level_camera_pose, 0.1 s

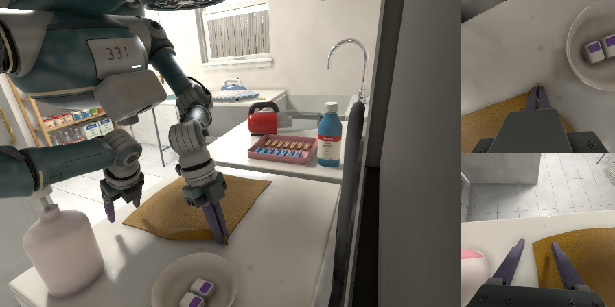R -302 346 520, -36 85 39, 66 -6 75, 56. L -57 372 428, 18 98 -10, -70 6 -71, 4. Camera 1238, -4 39 92, 100 10 0
R425587380464585539566494575056 L486593357518598490430506429004

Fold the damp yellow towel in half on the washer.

R426589380464588531557494582056 L486593357518598490430506429000
